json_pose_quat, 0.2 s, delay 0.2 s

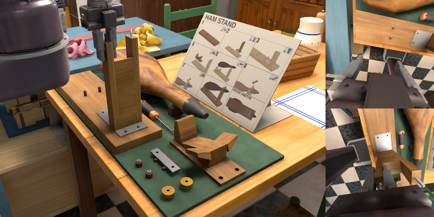R 292 37 1026, 2 0 -100, 100 -1 2, 22. L 260 332 1017, 0 0 -100, -1 -100 0, 94. Base. Camera -29 -690 1310, 49 72 -50, 83 -57 -1
{"right": {"position": [0.292, 0.037, 1.026], "rotation": [0.005, 0.710, 0.704, 0.006], "gripper": 0.022}, "left": {"position": [0.260, 0.332, 1.017], "rotation": [0.001, 1.000, -0.004, -0.001], "gripper": 0.094}, "base": [0.000, 0.000, 0.000]}

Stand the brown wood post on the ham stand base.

{"right": {"position": [0.292, 0.038, 1.030], "rotation": [0.010, 0.710, 0.704, 0.008], "gripper": 0.000}, "left": {"position": [0.260, 0.333, 1.017]}}
